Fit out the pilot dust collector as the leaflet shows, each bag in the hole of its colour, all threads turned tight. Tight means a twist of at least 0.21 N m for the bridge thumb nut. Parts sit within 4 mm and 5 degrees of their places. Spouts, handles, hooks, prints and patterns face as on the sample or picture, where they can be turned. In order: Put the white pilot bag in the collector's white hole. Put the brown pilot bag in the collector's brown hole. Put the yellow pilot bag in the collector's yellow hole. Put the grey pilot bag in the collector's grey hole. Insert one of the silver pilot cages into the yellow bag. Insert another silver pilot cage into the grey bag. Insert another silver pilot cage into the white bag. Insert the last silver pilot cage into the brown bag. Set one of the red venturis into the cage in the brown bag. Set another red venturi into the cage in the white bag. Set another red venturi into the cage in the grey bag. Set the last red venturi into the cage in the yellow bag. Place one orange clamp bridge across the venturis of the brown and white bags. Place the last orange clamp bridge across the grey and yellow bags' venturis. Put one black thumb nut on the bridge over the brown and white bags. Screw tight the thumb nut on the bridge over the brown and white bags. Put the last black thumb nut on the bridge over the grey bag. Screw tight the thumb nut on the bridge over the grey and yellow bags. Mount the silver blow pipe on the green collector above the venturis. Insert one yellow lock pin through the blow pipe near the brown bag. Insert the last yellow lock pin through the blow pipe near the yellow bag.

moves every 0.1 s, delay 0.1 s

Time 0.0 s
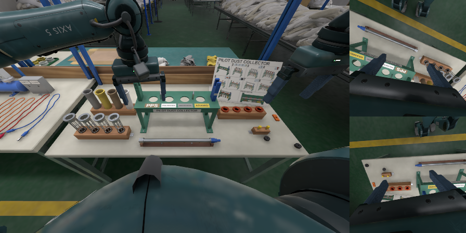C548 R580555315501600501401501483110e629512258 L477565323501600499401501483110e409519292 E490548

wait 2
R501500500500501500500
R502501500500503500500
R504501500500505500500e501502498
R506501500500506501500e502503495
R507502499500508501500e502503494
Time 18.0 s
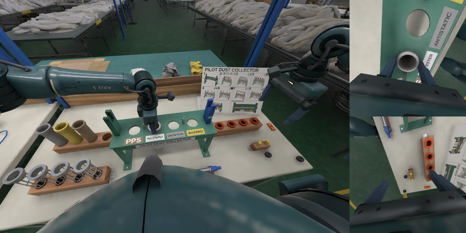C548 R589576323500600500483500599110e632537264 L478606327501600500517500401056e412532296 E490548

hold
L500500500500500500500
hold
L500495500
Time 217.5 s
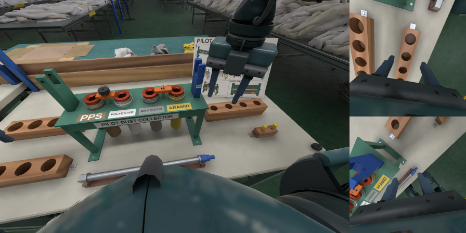C548 R534552311499600501591501458052e604495288 L384576282500600501517501401070e367540211 E490548

R530505498500481500500
R528507499500480499500
R528509499500480499500
R527511499500480500500
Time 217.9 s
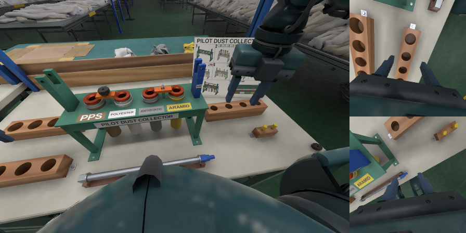C548 R547554310499600501599501486052e615505283 L384576282500600501517501401070e367540211 E490548

R527511500500481500500e518522484
R526512500500481499500
R525512500500480500500
R526513500500480500500
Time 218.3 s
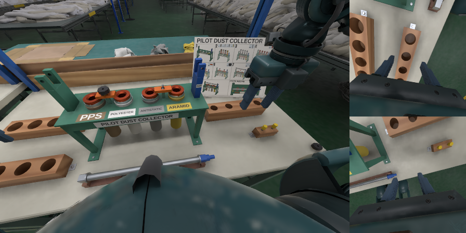C548 R558559310500600501599500514052e623515277 L384576282500600501517501401070e368540211 E490548

R527513500500480500500
R527513500500480499500
R527513500500481499500
R527513500500481500500
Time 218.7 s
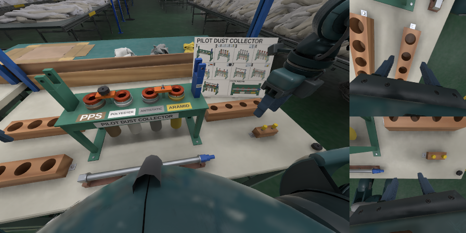C548 R569565310500600500591500542052e629526269 L384576282500600501517501401070e367540211 E490548

R528514500500480500500
R529514500500480500500
R530514500500480500500
R531515500501480500500
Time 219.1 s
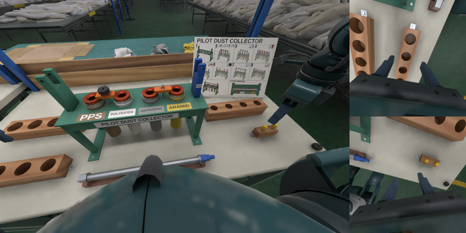C548 R582571310499600500575500566052e633537261 L384576282500600501517501401070e367540211 E490548

R533517499500480499500
R535518499500480500500
R536518500500480500500e500515476
R539519500500481500500e500508474
